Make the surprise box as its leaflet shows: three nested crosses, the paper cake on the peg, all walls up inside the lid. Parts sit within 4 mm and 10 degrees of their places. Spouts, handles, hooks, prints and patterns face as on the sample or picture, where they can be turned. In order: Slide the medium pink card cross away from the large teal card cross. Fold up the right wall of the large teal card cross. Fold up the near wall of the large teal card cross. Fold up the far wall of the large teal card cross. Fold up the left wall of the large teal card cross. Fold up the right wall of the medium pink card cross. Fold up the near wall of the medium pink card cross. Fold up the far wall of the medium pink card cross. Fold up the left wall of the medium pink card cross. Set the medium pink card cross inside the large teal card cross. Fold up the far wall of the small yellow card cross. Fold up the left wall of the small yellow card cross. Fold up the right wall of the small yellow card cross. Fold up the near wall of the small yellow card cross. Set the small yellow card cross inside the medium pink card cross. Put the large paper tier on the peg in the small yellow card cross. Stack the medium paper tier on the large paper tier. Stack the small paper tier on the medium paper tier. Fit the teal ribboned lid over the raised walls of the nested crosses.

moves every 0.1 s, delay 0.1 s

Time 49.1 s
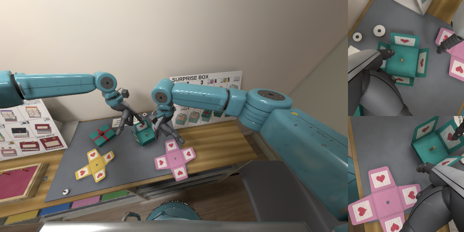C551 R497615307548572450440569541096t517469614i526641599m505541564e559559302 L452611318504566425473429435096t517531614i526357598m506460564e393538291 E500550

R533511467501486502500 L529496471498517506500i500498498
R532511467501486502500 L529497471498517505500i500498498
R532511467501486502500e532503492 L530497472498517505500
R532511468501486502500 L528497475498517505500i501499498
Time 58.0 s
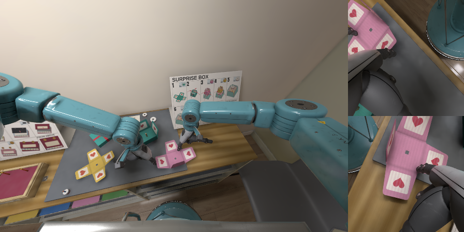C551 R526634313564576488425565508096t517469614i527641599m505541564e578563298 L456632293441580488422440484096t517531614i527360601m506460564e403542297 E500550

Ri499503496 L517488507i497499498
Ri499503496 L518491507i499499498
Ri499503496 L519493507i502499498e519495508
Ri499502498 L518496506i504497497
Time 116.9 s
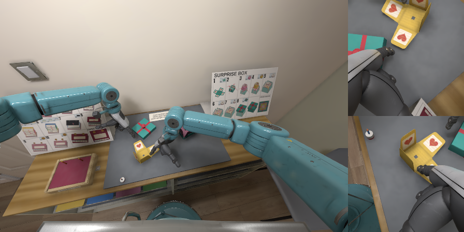C551 R490633294522575438430557544096t517469614i526642599m505541564e566580293 L423629328438575477424435495096t517530615i527357597m505460564e393552290 E500550

Ri500502498
R499505499i500502498 L501506499
R498510498 L502514499
R497513497i500501498 L504517497
R496512498i500501498e496502500 L506515494
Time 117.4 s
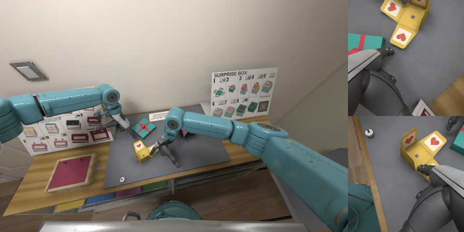C551 R489635294522575438431557544096t517469614i526643597m505541564e565581292 L423631328438575477424435495096t517530615i527357597m505460564e393553290 E500550

R497508499 L506510492
Ri501502498 L505504492
Ri501502498 L504500493
L503498494i502499499
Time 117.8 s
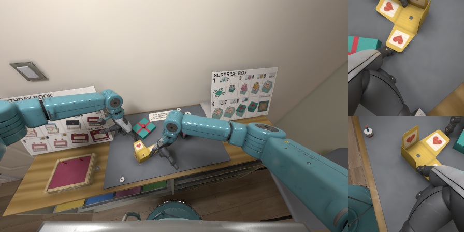C551 R488638294521576438430556545096t517469614i527642599m505541564e564581292 L425635326438575477424436495096t517530615i526357597m505460564e394555290 E500550

L503495495
Ri498501498 L504492495i504498497
Ri497502498 L505489493i504497496
L506487490i504497496
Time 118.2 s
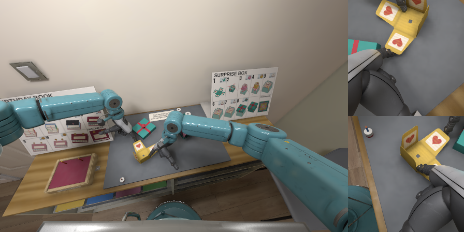C551 R488638293521576438430555545096t517469614i528643598m505541564e565582292 L427633324438575477424436494096t517530615i524357598m505460564e392554289 E500550

Ri496501498 L508488488i504499499e496491499
Ri497501498 L509490487i503501501
L509492487
L509495486i499501502
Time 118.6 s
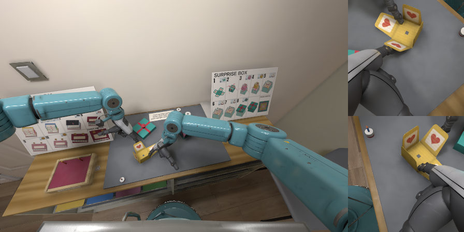C551 R488638293521576438429555544096t517469614i527644596m505541564e565582292 L430628319438575477424436495096t517530615i528356596m505460564e391551288 E500550

Ri497499502 L508497486
Ri498499502 L508499487i498500500
L508501488i499499499
Ri499499502 L508503488
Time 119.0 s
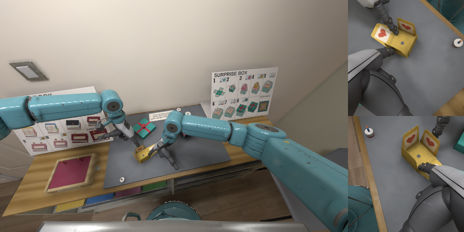C551 R488638293521576438429555544096t517469614i526645595m505541564e565582292 L433627313438575477424435495096t517530615i527357598m505460564e390551287 E500550

Ri499500500 L507506488i500499499
Ri499501498 L507508489i501499498
Ri499501498 L506511492
L504513494i501500499
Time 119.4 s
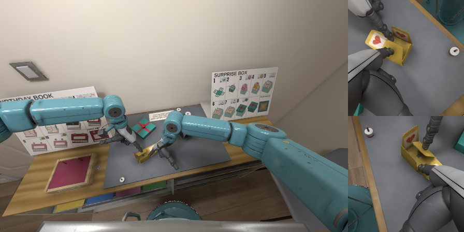C551 R488638293521576438429555544096t517469614i527645596m505541564e565582292 L436629308438575477424435495096t517530615i526356596m505460564e390552287 E500550

L502511496i500501501
Li500501502
Li500501502
hold
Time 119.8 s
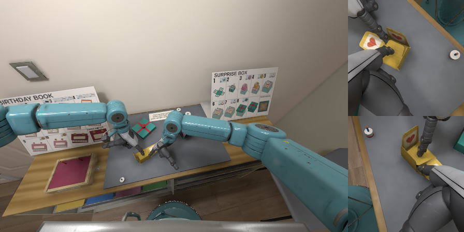C551 R488638293521576438430555544096t517469614i527644596m505541564e564582292 L437633306438575477424435495096t517530615i527356596m505460564e391555287 E500550

Li500500499
Li500500499
Li500501500
Ri498502498
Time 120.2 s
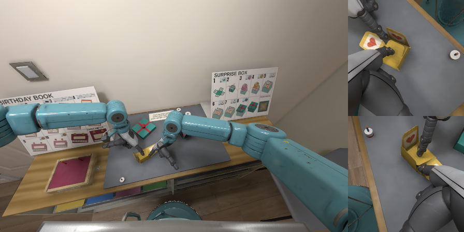C551 R488638293521576438430555544096t517469614i527644596m505541564e564582292 L437633306438575477424436495096t517530615i527356596m505460564e391555287 E500550

Li500501502
Li500501502
Ri498501498 L499496502
Ri498501498 L497489505i499501501
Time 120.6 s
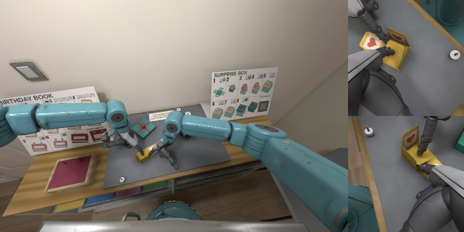C551 R488638293521576438430556544096t517469614i527645595m505541564e564582292 L437633307438575477424436495096t517530615i527357597m505460564e390555287 E500550

Ri498501498 L495487508i500499499
Ri498498502 L494489509
Ri498497504 L493493511
Ri499497503 L492494513
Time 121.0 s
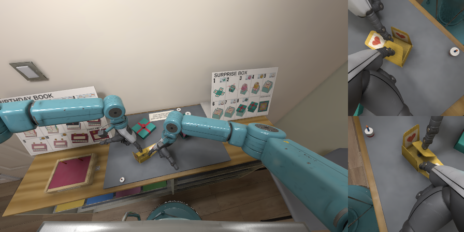C551 R488638293521576438430556544096t517469614i527647593m505541564e564582292 L436628309438575477424436495096t517530615i527357597m505460564e390552287 E500550

R504494501i499498503 L491495514
R509484502 L492494514e501493502
R512472503i500499502 L494488509
R514466503 L497480503500501500500
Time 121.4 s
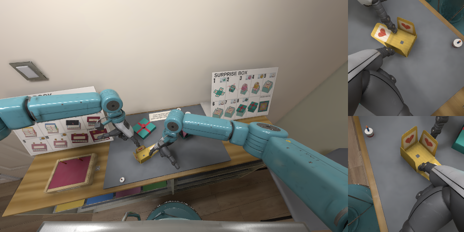C551 R490634294522575438430556544096t517469614i526644596m505541564e567579293 L432625315438575477424436495096t517530615i527357597m505460564e390550287 E500550

R513473506500500498500 L499474497500503500500
R509488510500499496500 L499473495501507499500
R507498515501500493500 L499480494502511499500
R507501518501500491500 L498490495503515498500
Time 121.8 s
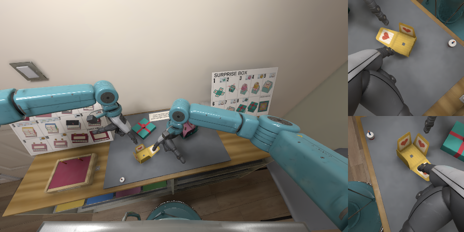C551 R494625296524575438432558544096t517469614i526644597m505541564e570575295 L431616315438576480423436498096t517530615i527357597m505460564e387546286 E500550

R507501519502500490500 L499498496503517498500
R505501517502500490500 L500503498503517498500
R505504515502500493500 L500512497502513499500
R506508514501500496500 L500521495501507500500
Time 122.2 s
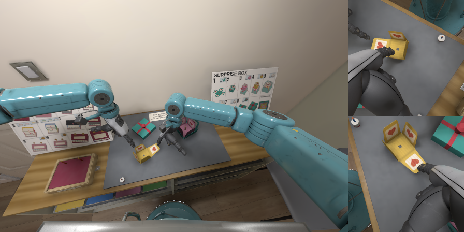C551 R498625304533572440440566546096t517469614i526644597m505541564e565572297 L431614314437578498423438513096t517530615i527357597m505460564e385545284 E500550

R505507510 L500519495500503500500
R502503504 L500509498
hold
L500500500
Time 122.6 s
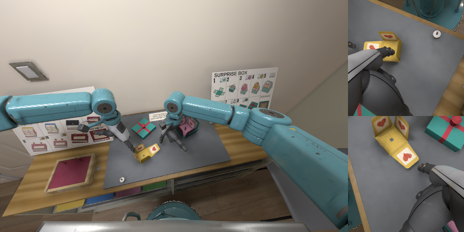C551 R499627307536571440442568546096t517469614i526644597m505541564e563571298 L431620312438578503424438518096t517530615i527357597m505460564e385548283 E500550

hold
hold
R500505500 L503510499e503501503
R500511500 L505520497
R500515501 L506528497
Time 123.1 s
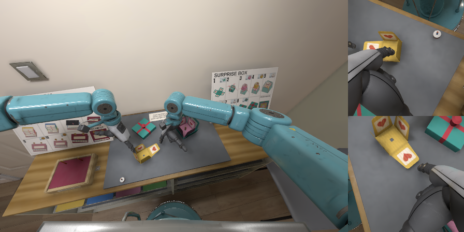C551 R499628308536572440442567546096t517469614i526644597m505541564e563571298 L431622312438578503423438518096t517530615i527357597m505460564e385548284 E500550

R499515501 L506531496
R497512498 L505528496
R495507496 L504521497
R493503495 L502511499
